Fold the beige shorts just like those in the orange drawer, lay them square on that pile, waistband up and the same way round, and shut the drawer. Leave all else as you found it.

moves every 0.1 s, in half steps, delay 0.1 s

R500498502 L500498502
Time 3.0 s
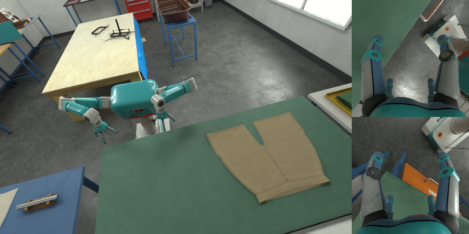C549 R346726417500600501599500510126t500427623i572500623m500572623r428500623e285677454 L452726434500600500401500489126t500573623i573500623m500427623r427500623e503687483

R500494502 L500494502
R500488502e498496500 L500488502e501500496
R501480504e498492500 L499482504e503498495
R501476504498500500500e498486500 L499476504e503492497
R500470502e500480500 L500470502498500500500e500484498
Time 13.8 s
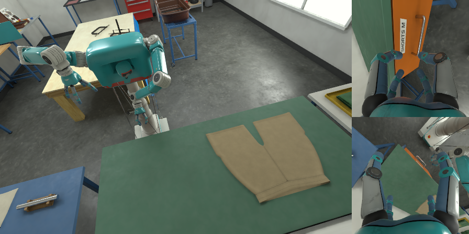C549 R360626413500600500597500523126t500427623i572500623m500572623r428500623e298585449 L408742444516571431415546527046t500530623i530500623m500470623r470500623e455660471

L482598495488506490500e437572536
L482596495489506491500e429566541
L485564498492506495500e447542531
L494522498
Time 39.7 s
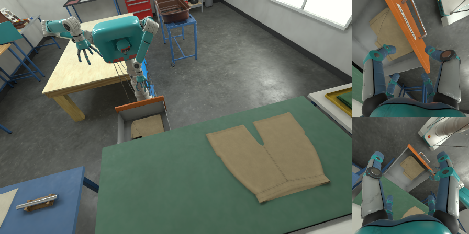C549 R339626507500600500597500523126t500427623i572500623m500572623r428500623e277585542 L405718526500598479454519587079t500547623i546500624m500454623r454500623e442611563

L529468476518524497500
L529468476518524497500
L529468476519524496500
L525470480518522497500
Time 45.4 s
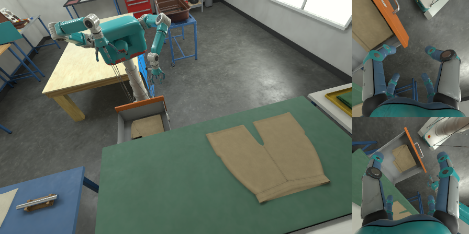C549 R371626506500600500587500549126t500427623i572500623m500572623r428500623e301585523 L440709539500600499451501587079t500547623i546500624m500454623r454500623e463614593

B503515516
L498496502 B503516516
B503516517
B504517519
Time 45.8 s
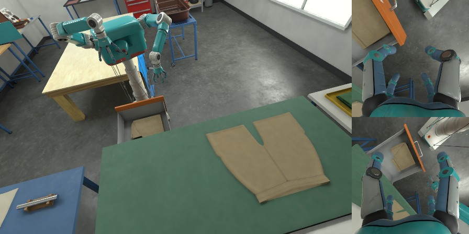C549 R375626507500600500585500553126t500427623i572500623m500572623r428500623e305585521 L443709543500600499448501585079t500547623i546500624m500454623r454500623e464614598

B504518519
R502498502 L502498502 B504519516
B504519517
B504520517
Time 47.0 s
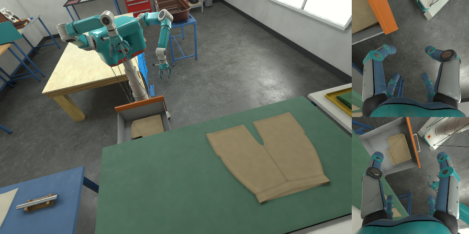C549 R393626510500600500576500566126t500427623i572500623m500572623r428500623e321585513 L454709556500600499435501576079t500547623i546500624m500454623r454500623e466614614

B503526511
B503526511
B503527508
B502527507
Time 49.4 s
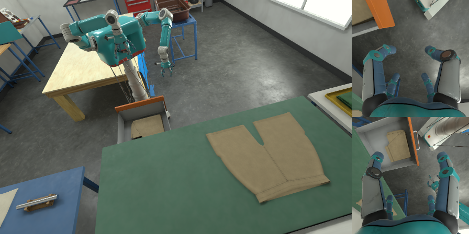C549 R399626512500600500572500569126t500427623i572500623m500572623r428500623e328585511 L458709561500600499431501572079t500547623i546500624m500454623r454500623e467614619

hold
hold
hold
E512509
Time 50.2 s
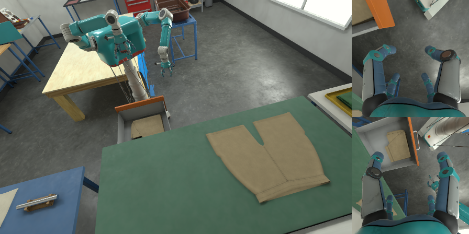C549 R399626512500600500572500569126t500427623i572500623m500572623r428500623e328585511 L458709561500600499431501572079t500547623i546500624m500454623r454500623e467614619

E599582
E571559
hold
hold
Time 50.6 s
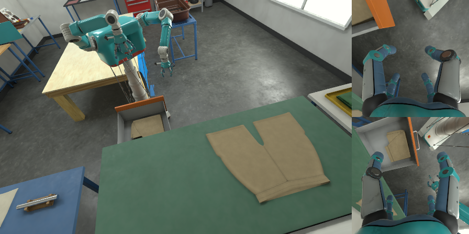C549 R399626512500600500572500569126t500427623i572500623m500572623r428500623e328585511 L458709561500600499431501572079t500547623i546500624m500454623r454500623e467614619

hold
hold
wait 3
E510500
E535500
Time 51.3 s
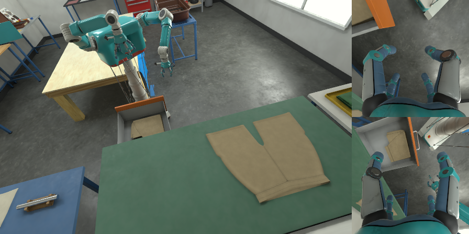C549 R399626512500600500572500569126t500427623i572500623m500572623r428500623e328585511 L458709561500600499431501572079t500547623i546500624m500454623r454500623e467614619

E568500
E600500
E621500
E626500
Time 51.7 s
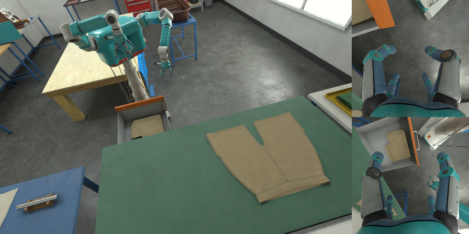C549 R399626512500600500572500569126t500427623i572500623m500572623r428500623e328585511 L458709561500600499431501572079t500547623i546500624m500454623r454500623e467614619

E614500
E585500
hold
hold
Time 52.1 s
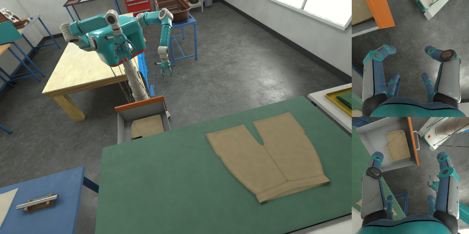C549 R399626512500600500572500569126t500427623i572500623m500572623r428500623e328585511 L458709561500600499431501572079t500547623i546500624m500454623r454500623e467614619

hold
hold
hold
hold
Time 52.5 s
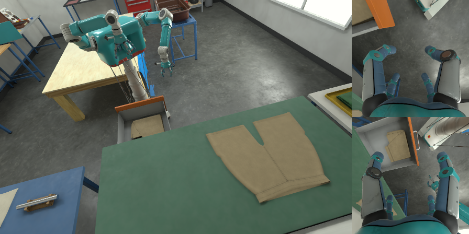C549 R399626512500600500572500569126t500427623i572500623m500572623r428500623e328585511 L458709561500600499431501572079t500547623i546500624m500454623r454500623e467614619

hold
E496498
E480493
E453485
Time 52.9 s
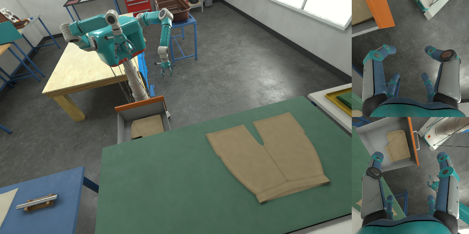C549 R399626512500600500572500569126t500427623i572500623m500572623r428500623e328585511 L458709561500600499431501572079t500547623i546500624m500454623r454500623e467614619

E421475
E391465
E367457
E350452
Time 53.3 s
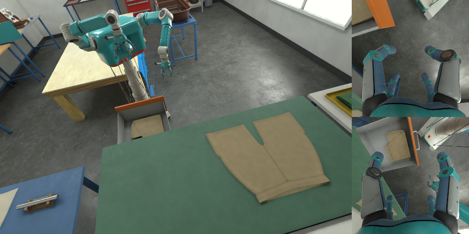C549 R399626512500600500572500569126t500427623i572500623m500572623r428500623e328585511 L458709561500600499431501572079t500547623i546500624m500454623r454500623e467614619

E342450
E343450
E354454
E373460
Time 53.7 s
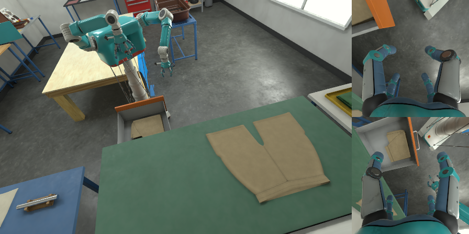C549 R399626512500600500572500569126t500427623i572500623m500572623r428500623e328585511 L458709561500600499431501572079t500547623i546500624m500454623r454500623e467614619

E401468
E434479
hold
hold
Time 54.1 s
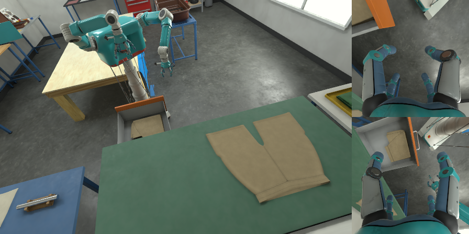C549 R399626512500600500572500569126t500427623i572500623m500572623r428500623e328585511 L458709561500600499431501572079t500547623i546500624m500454623r454500623e467614619

hold
hold
hold
hold
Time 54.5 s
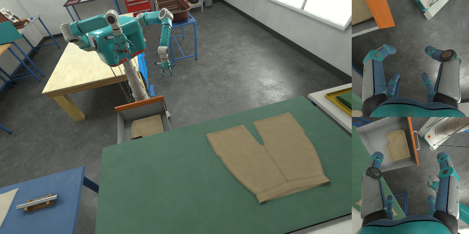C549 R399626512500600500572500569126t500427623i572500623m500572623r428500623e328585511 L458709561500600499431501572079t500547623i546500624m500454623r454500623e467614619

hold
B504500500
B515500500
B526500500
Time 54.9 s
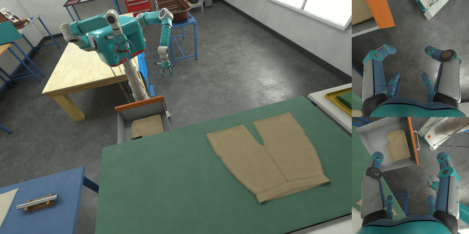C549 R399626512500600500572500569126t500427623i572500623m500572623r428500623e329585510 L458709561500600499431501572079t500547623i546500624m500454623r454500623e467614619

B529500499
B520500499
B509500500
B504500507
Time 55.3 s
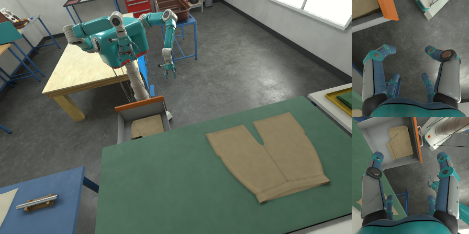C549 R409627502499600501572500570126t500427623i572500623m500572623r428500623e336585503 L466710552500600500431500572079t500547623i546500624m500454623r454500623e474614612

B504500519
B506500532
L511506495 B508500544
R506500499 B510500553
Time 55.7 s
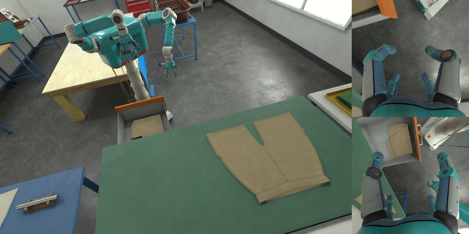C549 R413626505500600500569500573126t500427623i572500623m500572623r428500623e342585501 L469709557501600499428501569079t500547623i546500624m500454623r454500623e476614616

B511503557
B512506558
L502500501 B514508563
L504500501 B515509567
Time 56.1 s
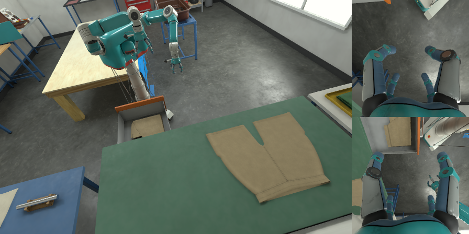C549 R435626513500600500554500584126t500427623i572500623m500572623r428500623e367585495 L481709574501600499416501555079t500547623i546500624m500454623r454500623e477614633

R501498503 B516512565
B516515559
B516518556
B516520557
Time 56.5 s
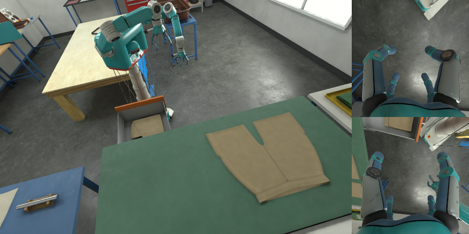C549 R463626529500600500532500595126t500427623i572500623m500572623r428500623e401585495 L492709599501600499405501532079t500547623i546500624m500454623r454500623e474614655

R500498503 B516523554
B514525549
B512528543
B511530535
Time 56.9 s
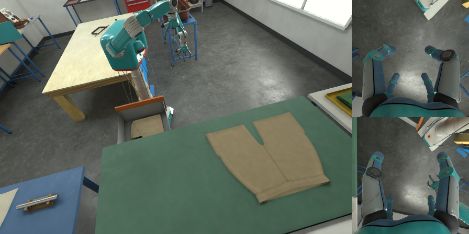C549 R486626548499600500510500600126t500427623i572500623m500572623r428500623e433585501 L499709623500600500401501510079t500547623i546500624m500454623r454500623e468614673

B509533526
B506535519
B504536509
R493496497 B501538498
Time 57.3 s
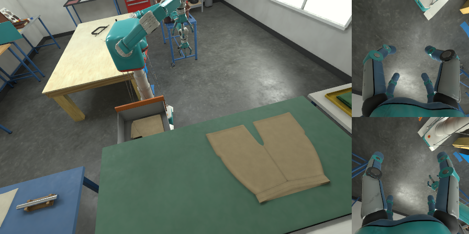C549 R500627563499600500495500600126t500427623i572500623m500572623r428500623e453585509 L500709639500600500400500495079t500547623i546500624m500454623r454500623e462614685

L496496498
B501539483
B510538482
R506500505 L505500504 B521537460
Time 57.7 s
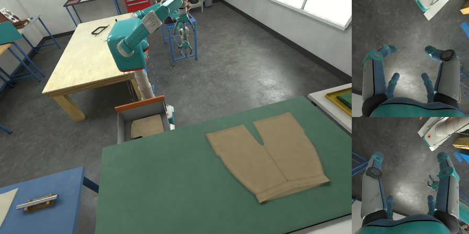C549 R501626564500600500494500600126t500427623i572500623m500572623r428500623e457585509 L501709640501600500400501494079t500547623i546500624m500454623r454500623e463614685

B531535438
R503502490 L504500492 B541533420
R495496494 B549529410
B555525404
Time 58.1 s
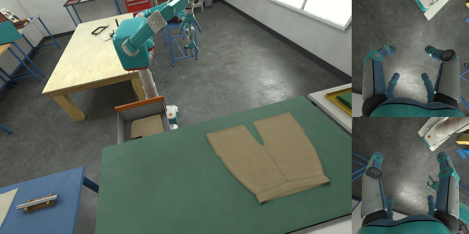C549 R512626556500600500502500600126t500427623i572500623m500572623r428500623e463585504 L519709631501600500400501503079t500547623i546500624m500454623r454500623e485614680

L501500499 B559521398
R501500496 L501498496 B561517396
B560513399
L497496500 B557509405
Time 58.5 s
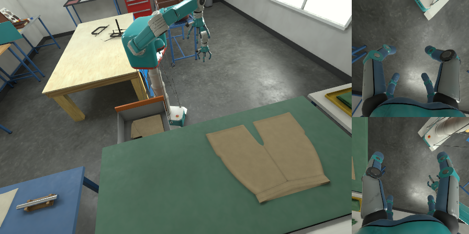C549 R526626531499600500523500597126t500427623i572500623m500572623r428500623e467585491 L548709604500600500403501523079t500547623i546500624m500454623r454500623e524615658

B553506411
B547503419
B538501430
B528499448
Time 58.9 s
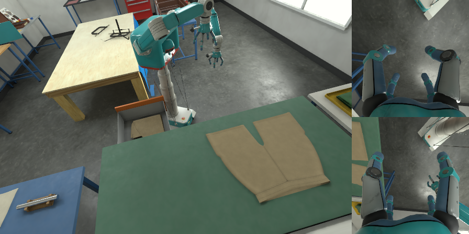C549 R533627508499600500541500591126t500427623i572500623m500572623r428500623e467585480 L569709575500600500409500542079t500547623i546500624m500454623r454500623e556615633

R493494506 B517497469
L496494505
R496494505 L497496507
R498496506
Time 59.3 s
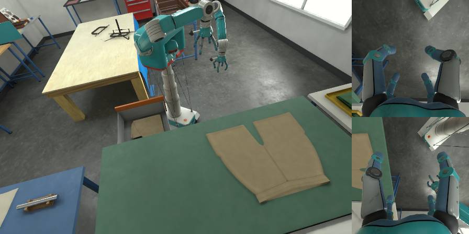C549 R532627497499600500550500587126t500427623i572500623m500572623r428500623e463585476 L574709560500600500414500550079t500547623i546500624m500454623r454500623e566614619

hold
hold
hold
hold
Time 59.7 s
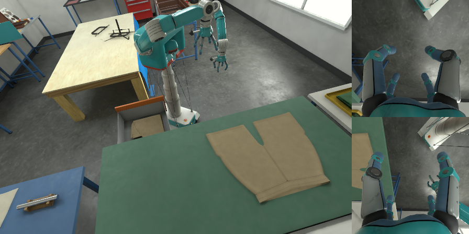C549 R532627497499600500550500587126t500427623i572500623m500572623r428500623e464585476 L574710561500600500414500550079t500547623i546500624m500454623r454500623e566614620

hold
hold
B500500500
B505500499
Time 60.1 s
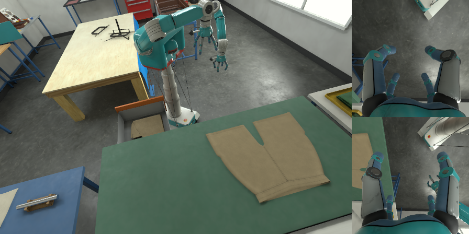C549 R532627497499600500550500587126t500427623i572500623m500572623r428500623e464585476 L574709561500600500414501550079t500547623i546500624m500454623r454500623e566614620

B515500497
B526500497
B536500501
B546500501
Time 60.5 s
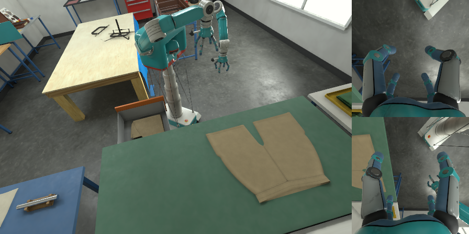C549 R534626493500600500552500585126t500427623i572500623m500572623r428500623e466585473 L578709555501600499415501553079t500547623i546500624m500454623r454500623e572614614

B554500500
B560500499
B564500498
B567500497
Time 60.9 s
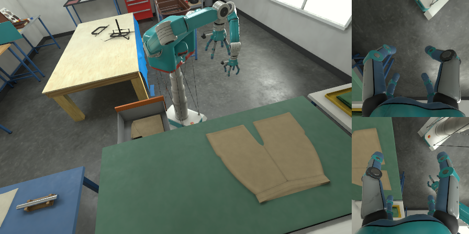C549 R550626478500600500555500584126t500427623i572500623m500572623r428500623e481585461 L596709539500600499417501555079t500547623i546500624m500454623r454500623e592614598

B567500497
B565500497
B561500498
B556500500
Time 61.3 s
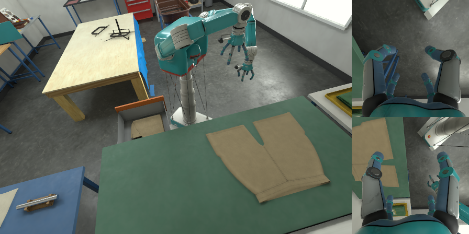C549 R570627460499600500558500581126t500427623i572500623m500572623r428500623e500585446 L618710519500600500419500559079t500547623i546500624m500454623r454500623e616614578

B548500501
B539500503
B528499506
B517499509
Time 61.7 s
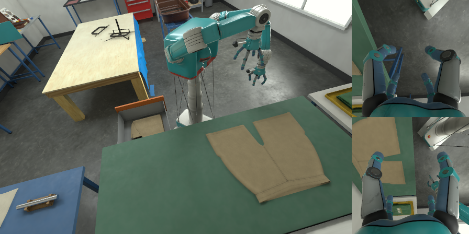C549 R584627446499600500561500580126t500427623i572500623m500572623r428500623e513585434 L634710503500600500421500561079t500547623i546500624m500454623r454500623e633614563

B508499511
B509500511
B518500510
B529501515
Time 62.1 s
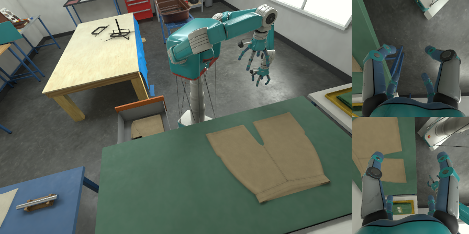C549 R588626444500600500560500580126t500427623i572500623m500572623r428500623e519585430 L638709502501600499420501560079t500547623i546500624m500454623r454500623e638614560

B539501523
B548502530
L499498504 B556504533
R499496504 L499496504 B562505533
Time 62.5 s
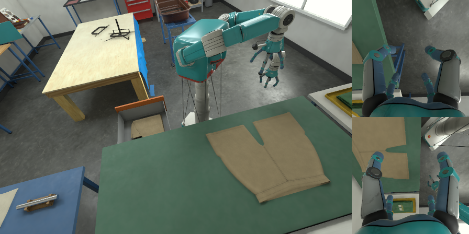C549 R605627435499600500557500582126t500427623i572500623m500572623r428500623e535585420 L653709495500600500418501558079t500547623i546500624m500454623r454500623e650615554

B566506529
B567507526
B567507520
B565508511
